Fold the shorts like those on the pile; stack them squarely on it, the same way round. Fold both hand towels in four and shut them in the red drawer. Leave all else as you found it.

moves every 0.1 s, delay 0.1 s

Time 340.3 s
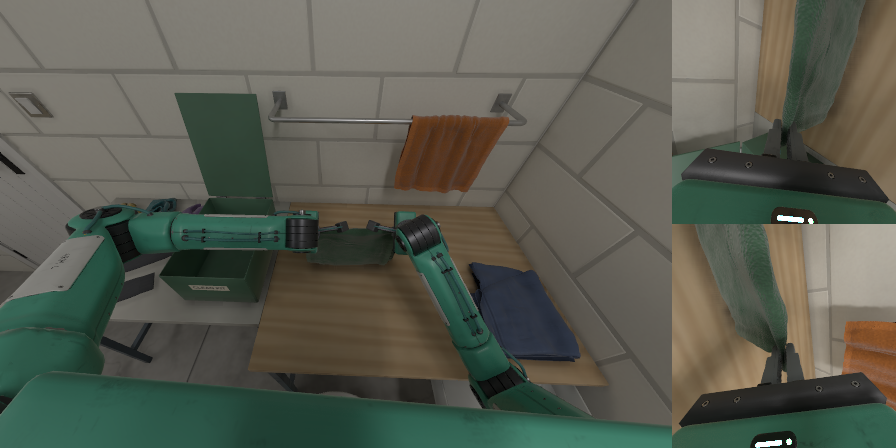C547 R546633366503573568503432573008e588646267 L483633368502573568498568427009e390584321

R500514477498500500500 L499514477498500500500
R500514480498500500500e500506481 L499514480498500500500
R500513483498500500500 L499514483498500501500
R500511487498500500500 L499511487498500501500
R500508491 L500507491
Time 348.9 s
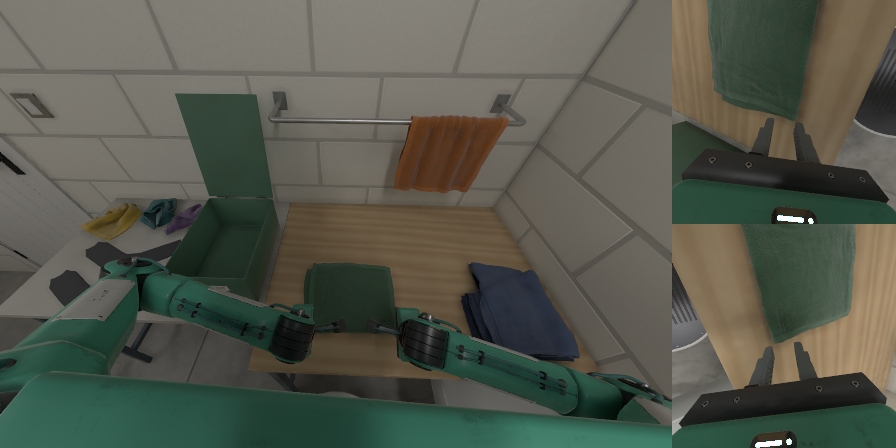C546 R543664307502590543503457590030e630626256 L481664309501591542496542409030e391609309

Re509477529
Re507477528
Re505476527
Re503475528
Re502476527
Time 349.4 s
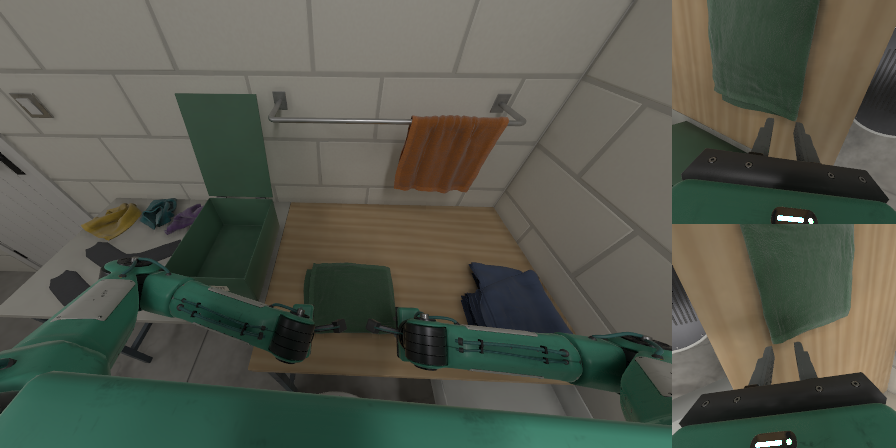C546 R543664307501590543504457590030e634614271 L481664309501591542496542409030e391609309

R499499499e500476527
Re498475527
Re497474527
Re495474527
Re493474526
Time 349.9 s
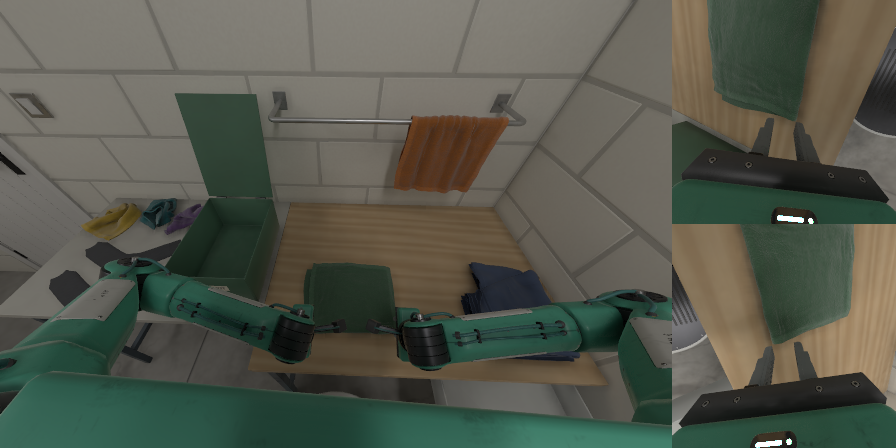C547 R543664307501590543504457590030e634600286 L481664309501591542496542409030e391609309

R499499499e491472527 L500499499
R499499499499501500530e492478521 L501499501500501500530
R499500499499503501500e495490510 L503500506500503501500
R498500499499506502500e497500503 L506500511500506502500
R497500500498509502500 L508499516500509503500
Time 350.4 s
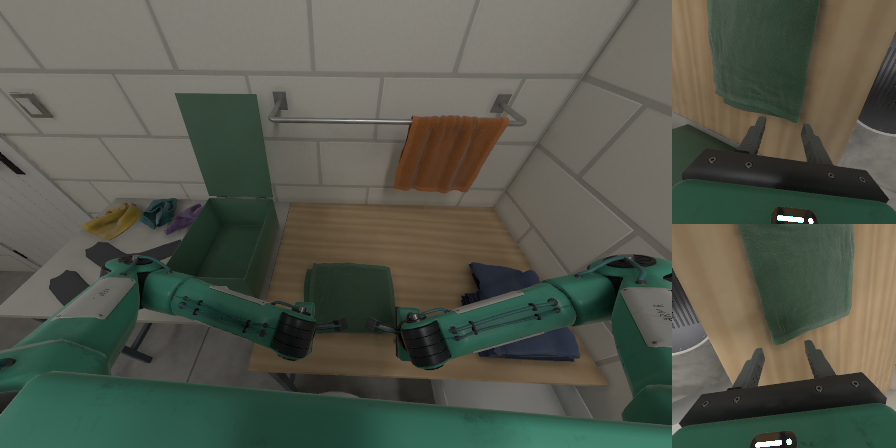C547 R543664307502591542509458590060e630589298 L483664312502591542491542410060e392607311

R495499501497512503500 L510499521499511504500
R494499501497514504500 L511500524499513505500
R493500501498515504500 L512500525499514505500
R493500500498514504500 L512499524499514505500
R493500501497514504500 L512499524499514505500
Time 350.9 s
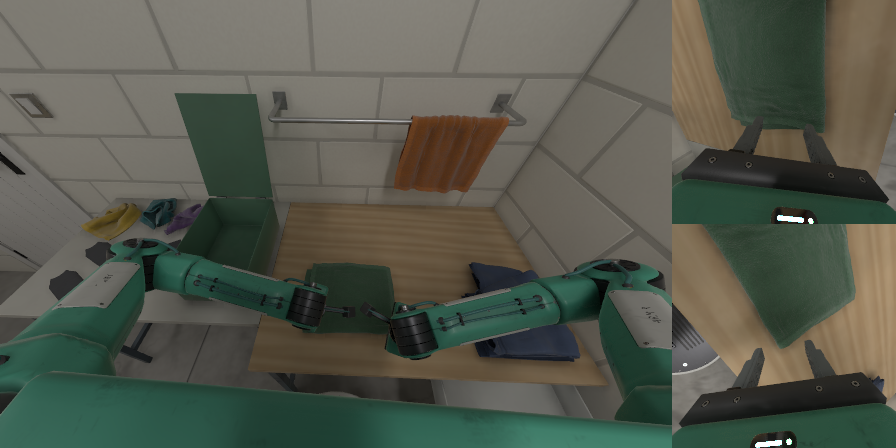C547 R540664307506593537532464587060e627593298 L488664324504592539468538413060e395602316

R492500501497515504500 L512499523499515505500e511483514
R491500501497515504500 L511500521499515505500e511483514
R491500502498515504500 L510500521499514505500
R491500501498515503500e491505505 L511500519499514505500
R491499501497515503500e490501507 L511499518499514505500
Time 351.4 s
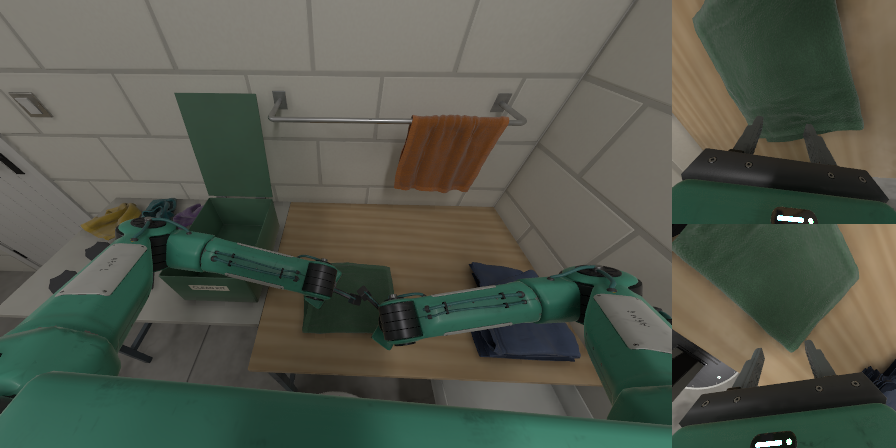C547 R535665309508595529559472576060e623599298 L495664337505593536442532425060e401593324

R491500502497514504500e492504504 L510500517499514505500
R490501501497514504500e493508502 L510500516499514505500
R490500502498515504500e492509501 L510500515500514505500
R489500502498515504500 L510500514499514505500
R489501502497514504500 L509501513499514505500
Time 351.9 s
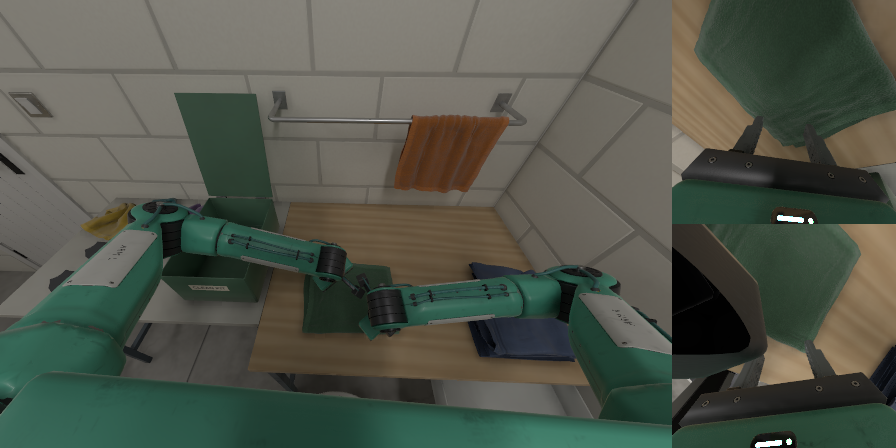C547 R529665310509597521581481555060e617603300 L501665347504594532419522446060e410586330

R489502502497515504500 L510502512499515505500
R488504502498515504500 L509503512499515505500
R487505503498515504500 L509503512499514505500
R486504503497515504500 L509505511499514505500
R486505503497514504500 L509505510499514505500
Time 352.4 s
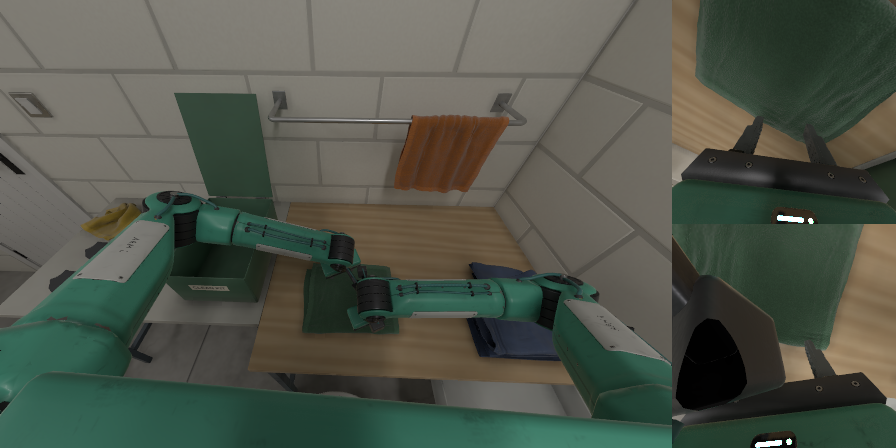C547 R522667312506599513595490530060e612610299 L507667354504596529405513471060e418582333

R486506503498514504500 L508506510499514505500
R485506504498515504500e489509499 L509506509499514505500
R486506504497514504500e489508500 L508506507499514505500
R487505503498512503500 L506505505499512504500
R490505502499510503500 L505504504500509503500
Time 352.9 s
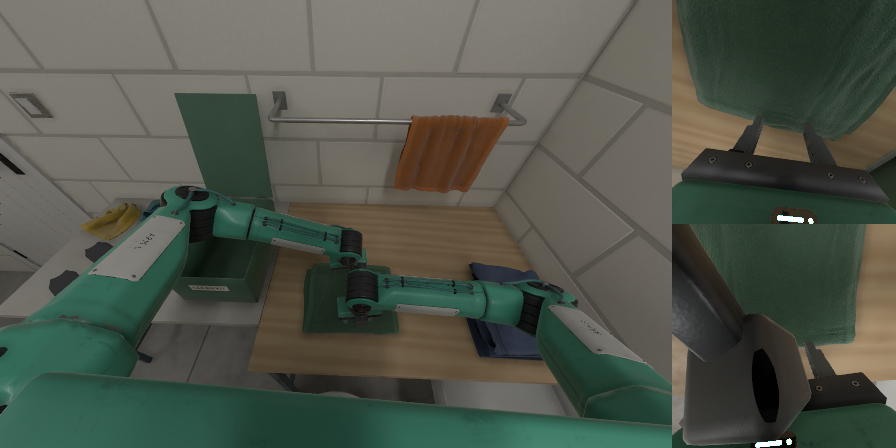C547 R515671314502600507600497506060e607614299 L511671359502596526400503495060e424581334

R492503502499507502500 L504502502500507502500
R495501500499504501500 L502501501500504501500
L500500500500502501500
hold
hold
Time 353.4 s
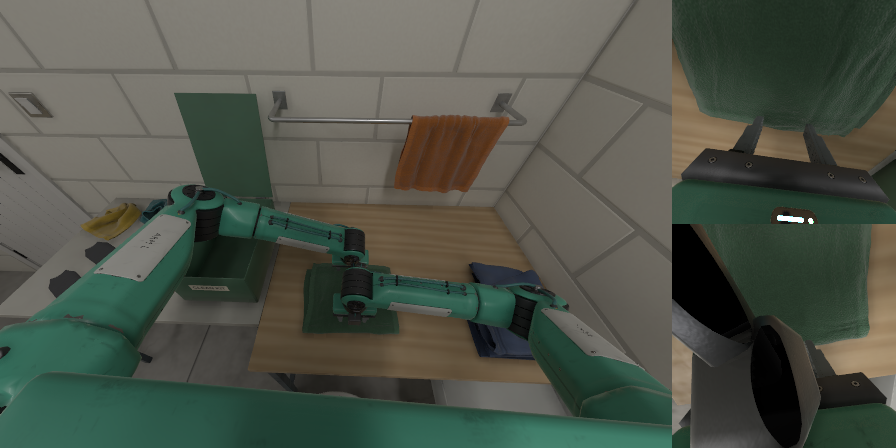C547 R512672315500600505600500496060e604618298 L512672360501597526400500504060e428581335

R500502499 L500501499
R500505499 L499504499
R500507499 L499507500
R499509500 L499509501
R499513500 L499512501
R499514499 L499513501
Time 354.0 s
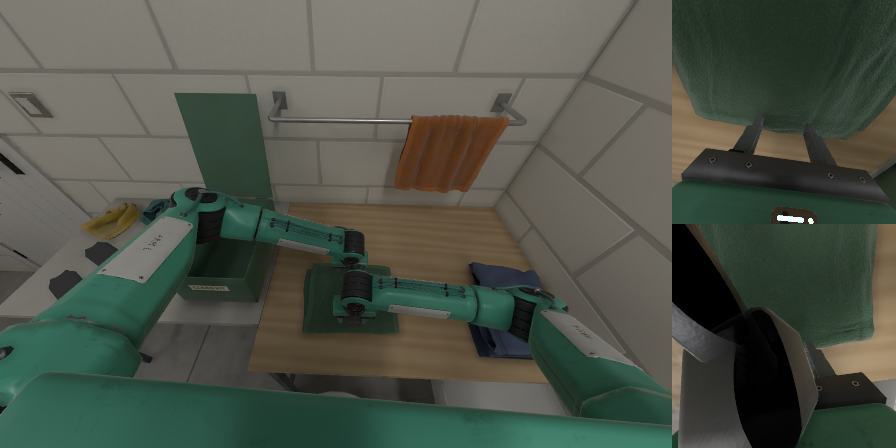C547 R512675315500600505600500496060e604619297 L512675361501597526400500504060e428582334

R499512498 L498512501
R499511499 L498510500e503504499
R500508500 L499508500
R500505499501501501500 L500505501
hold
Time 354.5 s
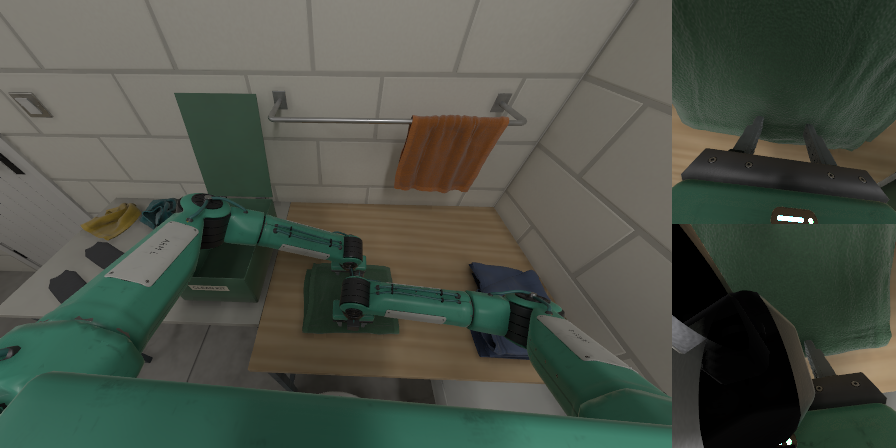C547 R512682315500600505600500497060e603621295 L511682362501597526400500504060e429586334

R500500499500500500500
hold
L499499499
hold
hold
R499500499 L500500499
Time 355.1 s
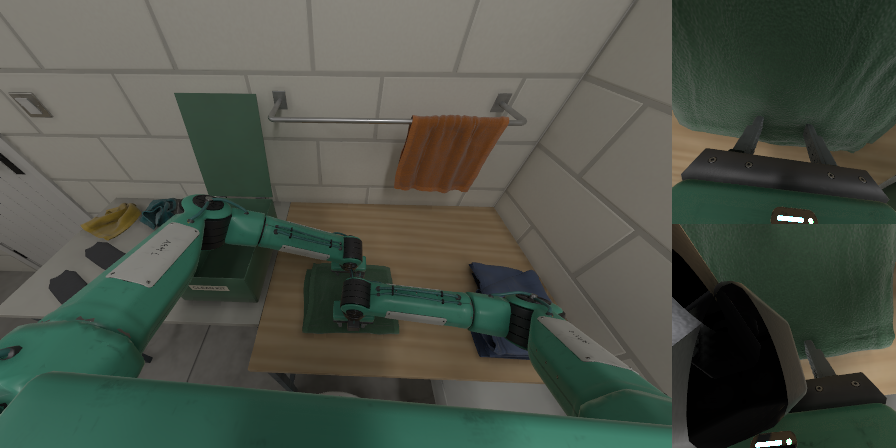C547 R512683315500600505600500496060e603621294 L511683362501597526400500504060e430586334

R499501499 L500501500
R500502499 L500502500
R500502499
R500502499 L499501500
R500502500 L499502500
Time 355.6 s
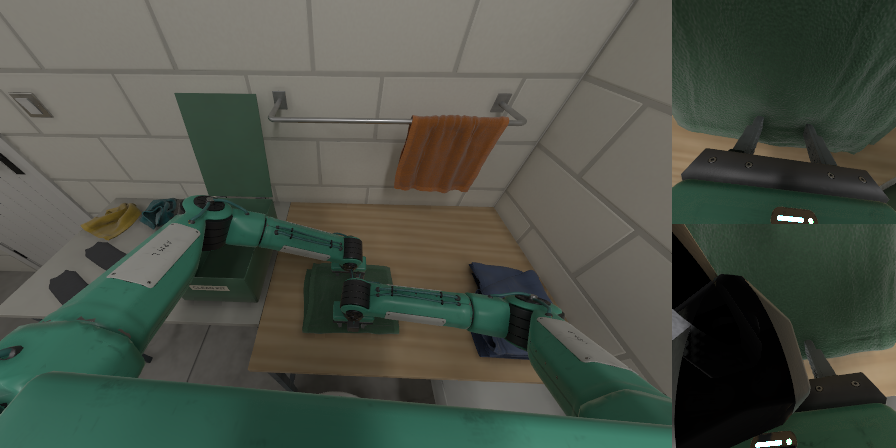C547 R512684315500600505600500496060e603622294 L511684362501597526400500504060e430587334

R500502500
hold
R500501499
L500502500
R500502499
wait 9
R500502499500500500490 L499502500500500500490
